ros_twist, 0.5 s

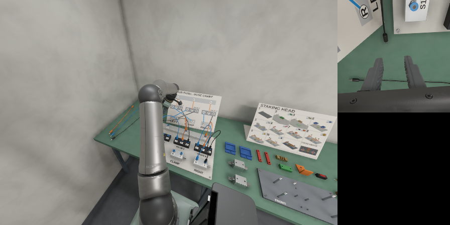R 289 -591 151, 31 2 -95, -7 100 0, 33. Base. Head -67 39. Camera -33 71 729, 31 -71 -63, -92 -40 0

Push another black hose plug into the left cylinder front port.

twist: {linear: {x: 0.036, y: -0.017, z: -0.114}, angular: {x: -0.07, y: -0.35, z: -0.97}}
gripper: {position: 0.033}
cmd_vel: {linear: {x: 0.000, y: 0.000}, angular: {z: 0.000}}
head: {pan: 0.00, tilt: 0.00}
